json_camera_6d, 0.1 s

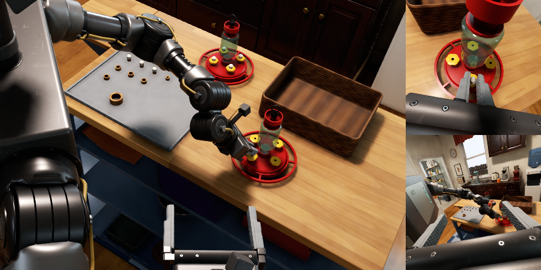R 12 120 713, -4 -70 72, 100 3 8, 110. L 136 38 1354, 58 28 77, 43 69 -58, 14. Camera 1985, 7 -67 -74
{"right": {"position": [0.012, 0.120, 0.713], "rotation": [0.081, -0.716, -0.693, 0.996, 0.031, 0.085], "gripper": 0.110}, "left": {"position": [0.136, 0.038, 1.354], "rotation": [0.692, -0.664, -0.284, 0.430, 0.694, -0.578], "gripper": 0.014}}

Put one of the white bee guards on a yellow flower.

{"right": {"position": [0.012, 0.120, 0.713], "rotation": [0.081, -0.716, -0.693, 0.996, 0.031, 0.085], "gripper": 0.110}, "left": {"position": [0.141, 0.039, 1.360], "rotation": [0.694, -0.661, -0.287, 0.422, 0.696, -0.581], "gripper": 0.000}}
